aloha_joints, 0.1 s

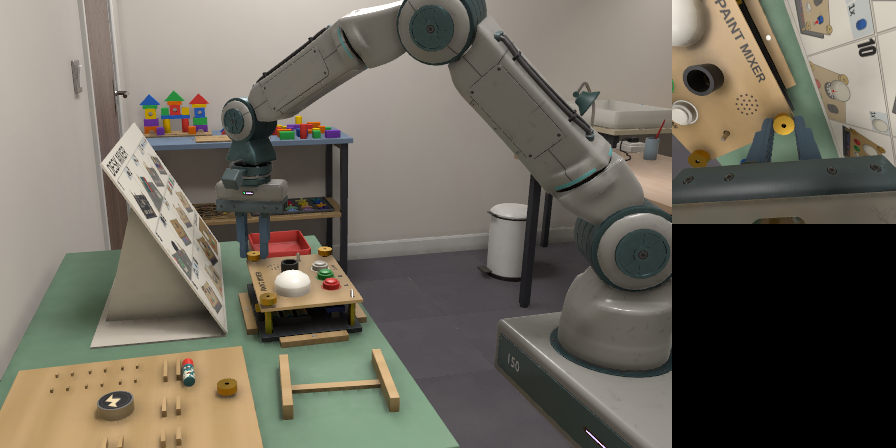R joints 21 37 -23 86 16 59 -116, 518 -339 76, 0 -1 -100, 93 -37 0, 24. Torso joints 434. Base. Camera 640 666 423, -25 -93 -29, -97 26 0
[0.367, 0.651, -0.400, 1.510, 0.273, 1.031, -2.023, 0.22, 0.434, 0.000, 0.000, 0.000]

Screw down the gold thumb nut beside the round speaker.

[0.289, 0.674, -0.523, 1.507, 0.360, 1.055, -1.643, 0.00, 0.433, 0.000, 0.000, 0.000]
